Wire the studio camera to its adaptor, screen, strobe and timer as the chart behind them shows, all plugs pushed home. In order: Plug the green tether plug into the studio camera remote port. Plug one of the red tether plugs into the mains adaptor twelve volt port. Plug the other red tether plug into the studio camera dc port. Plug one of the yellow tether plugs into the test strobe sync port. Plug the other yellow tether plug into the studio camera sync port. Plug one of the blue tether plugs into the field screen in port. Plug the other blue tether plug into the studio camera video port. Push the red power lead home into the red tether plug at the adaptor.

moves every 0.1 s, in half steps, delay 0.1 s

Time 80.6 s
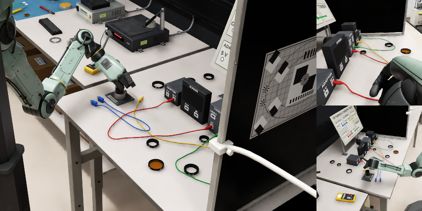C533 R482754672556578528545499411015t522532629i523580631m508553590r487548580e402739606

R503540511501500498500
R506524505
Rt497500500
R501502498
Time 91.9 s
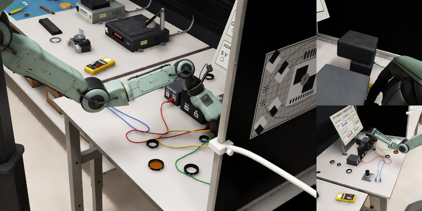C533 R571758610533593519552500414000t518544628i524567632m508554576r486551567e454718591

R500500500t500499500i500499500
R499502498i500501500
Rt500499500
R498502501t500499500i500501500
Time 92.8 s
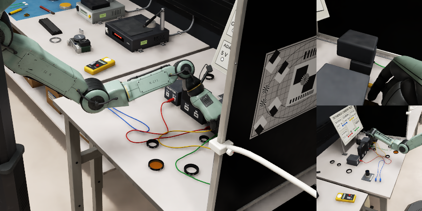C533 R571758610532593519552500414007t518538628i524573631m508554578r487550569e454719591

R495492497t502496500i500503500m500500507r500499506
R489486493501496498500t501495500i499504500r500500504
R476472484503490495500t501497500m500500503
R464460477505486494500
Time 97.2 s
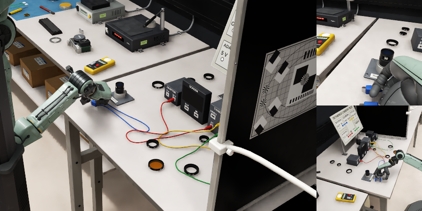C533 R444770661468587539581503559013t522534628i523579630m508552590r487548579e382750561

R493504490500500500500
R490500488
R490500488
R492500488
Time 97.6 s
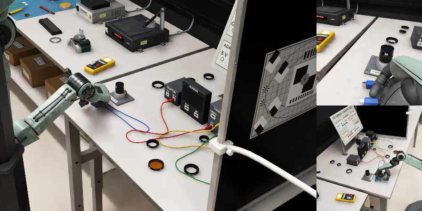C533 R442772658468587539581503559013t522533628i523579630m508552590r487548579e379750558

R492500488
R490502488
R491502490
R494500493
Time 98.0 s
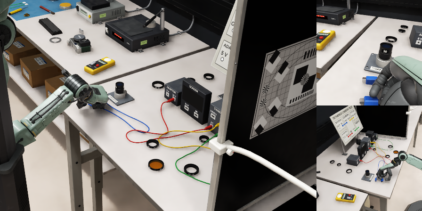C533 R440772656468587539581503559013t522533628i523579630m508552590r487548579e377750556

hold
hold
hold
R507500504500494500500t500497500i500503500
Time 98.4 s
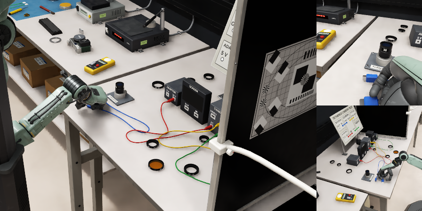C533 R440772655468587539581503559013t522533628i523579630m508552590r487548579e376749555

R514500506501488498500
R518500505503484497500
R516504504503486497500
R509510502501492498500
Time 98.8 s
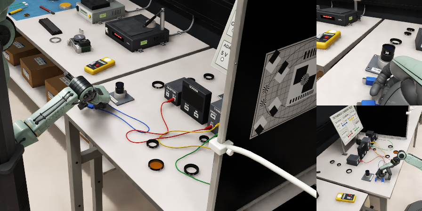C533 R443772656466587537575501566017t522531628i523582630m508552590r487548579e379750558

R502516499
R497516497
R494512495
R495508497
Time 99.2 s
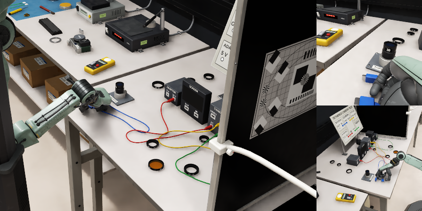C533 R443775656466587536574500568017t522531628i523582630m508552590r487548579e379750559

R498508499
hold
hold
Rt500501501i500499501
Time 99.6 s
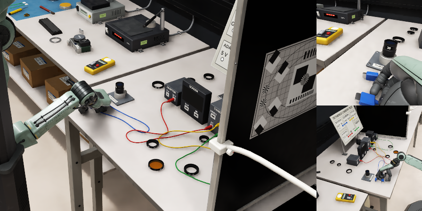C533 R442776655466587537574500568017t522531628i523582630m508552590r487548579e378750558

Rt500504501i500495501
Ri500495500
Rt499504500i500495500
Rt499502500i500495500
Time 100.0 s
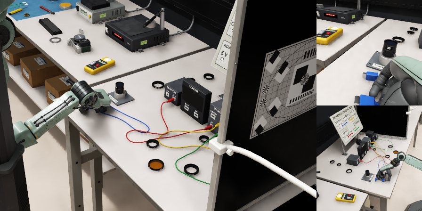C533 R442776655466587536574500568011t523534629i523577631m508552590r487548579e378750558

Rt499502500i500495500
Rt500502500i501495500
R500504500t500501499i501498499
Rt500505498i501494497m500500497r500501498
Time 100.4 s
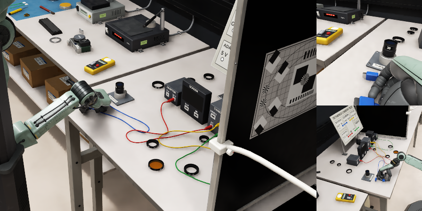C533 R442776655466587536574500568008t523535629i524574631m508552590r487548579e378750558

Rt500509497i501491496m500499496r500500496
Rt500509497i501491496
Rm500500496r500500497
Rt500509497m500500496r500500497
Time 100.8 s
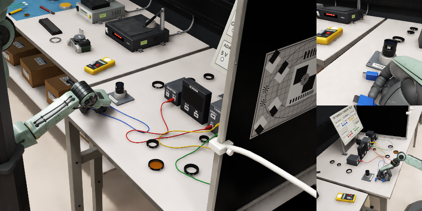C533 R442776655466587536574500568006t523536628i524572630m508551586r487548576e378750558

Rm500500496r500500497
Rm500500496r500501497
Rm500500496r500501497
R500496500
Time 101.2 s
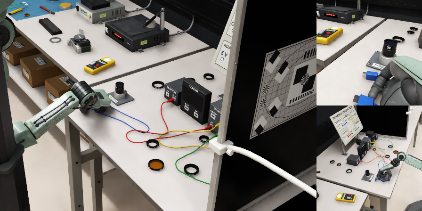C533 R442776655466587536574500568006t523537628i524572630m508552580r487549572e378750558

R500486500m500501497r500501497
R502466499502506501500t500507497i502493497
R508448498506514505500t500504498i501495498r500501498
R515430493511522507500t500503499i501496499m500502499r500501499
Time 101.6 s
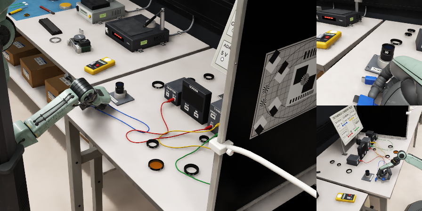C533 R443771655467586539576500565006t523537628i524572630m508553577r486550568e378750558

R524418489513528509500i500495498
R533414484513534509500t500505498
R542416481512536507500t500506498i501494497
R556426479514536506500t500507497i501493496
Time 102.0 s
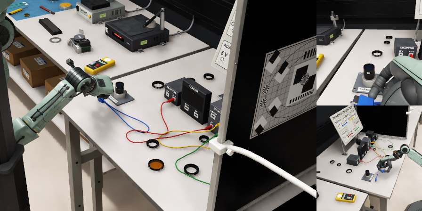C533 R449753653472580554589500546007t523537629i524572631m508554576r486551568e379750559

R568440475514538504500t500508497i501492496
R577456472511538503500i501491496
R583466471509536502500
R589478469506536500500
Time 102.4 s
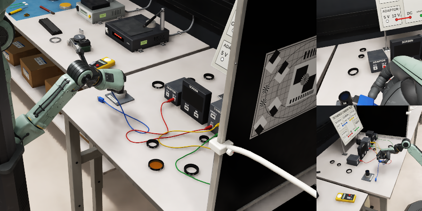C533 R465740648487573567598500519007t523537628i524572631m508554576r486551568e383750562

R591486468504538499500i502491496
R591494468500538500500
R593498470498540499500
R594502472496540499500
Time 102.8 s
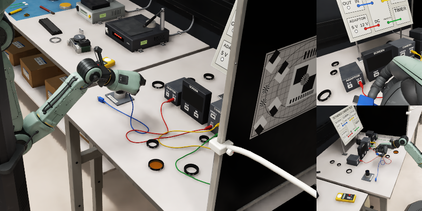C533 R486737641506571570600501491007t523537629i524572631m508554576r486551568e390750566

R592508472492538500500
R592516472488538502500
R590522473487538504500
R585534476485538505500
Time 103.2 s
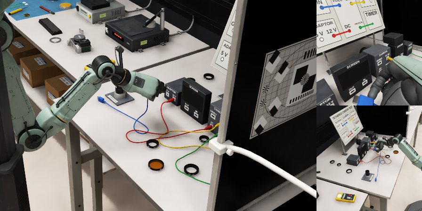C533 R508739634524575561593501463007t523537629i525572631m508554576r486551568e401749572

R578546481483540507500
R568562484482540510500
R559572488481538512500
R551576495481536514500
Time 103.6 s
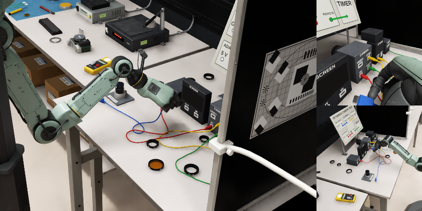C533 R525751629534583544578501437007t523537629i525572631m508554576r486551568e412745580

R546576501481534514500
R542568508483530513500
R538556516486526515500
R530536516491520511500
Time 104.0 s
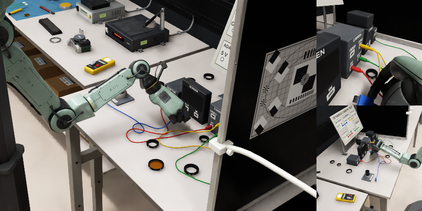C533 R535767629533591525560500420007t523537629i525572631m508554576r486551568e423739589

R519516513493512506500
R508506506497506503500
Rt501508497i501492496
Rt500505498i500495497m500500499r500501499
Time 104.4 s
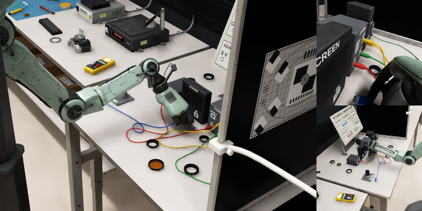C533 R539771631531593518553499415007t523537629i524572631m508554576r486551568e431733596

Rt500503499i500496498
R501500502m500499500r500500501
R504500505m500499501
R509498510
